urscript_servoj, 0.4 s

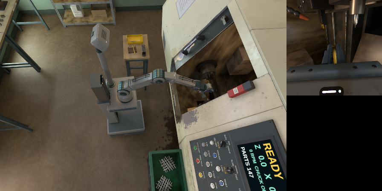R joints 11 45 2 72 17 11 -114, 856 -121 187, 80 -6 -59, -60 0 -80, 9. Torso joints 511. Base. Camera 128 -704 1545, 7 41 -91, 99 -13 1
servoj([0.1930, 0.7866, 0.0388, 1.2486, 0.3008, 0.1834, -1.9846])
rq_move(234)
set_torso([0.511])
set_base([0.000, 0.000, 0.0000])

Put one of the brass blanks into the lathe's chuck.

servoj([0.1501, 0.8744, -0.0030, 1.1310, 0.3334, 0.2063, -1.9748])
rq_move(255)
set_base([0.000, 0.000, 0.0004])
